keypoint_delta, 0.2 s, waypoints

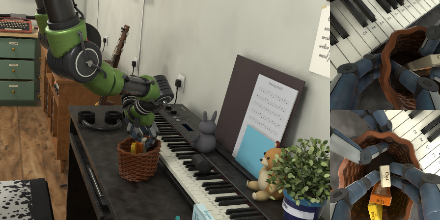R -18 535 1392, 15 91 38, 97 -6 -25, 13, tips 0 -15 145, 12 15 146, -12 14 147. L 0 566 1454, 54 76 -36, -43 -12 -90, 0, tips 0 9 145, 12 -5 147, -12 -6 147. Camera 603, 3 29 96, 99 -10 0

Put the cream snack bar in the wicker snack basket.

R500467499494500502507499498t500496500i500504500m500504500 L500500500t500493497i500504498m500507497
